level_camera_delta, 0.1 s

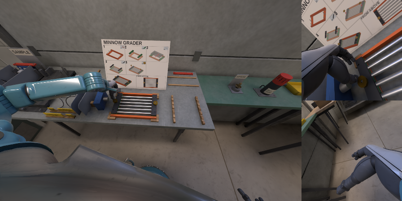R 426 586 -61, 6 49 87, 86 42 -29, 96, tips 15 -12 123, 21 106 124, 4 106 125. L -221 471 412, -1 100 0, 8 0 -100, 41, tips 8 -20 124, 24 -76 126, 7 -76 126. Base. Head 18 52. Camera 1369, 0 79 61, 100 0 0

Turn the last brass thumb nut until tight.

R500500500 L511500494500495499499t511499500i500500500m500500500 B500500500 E499500
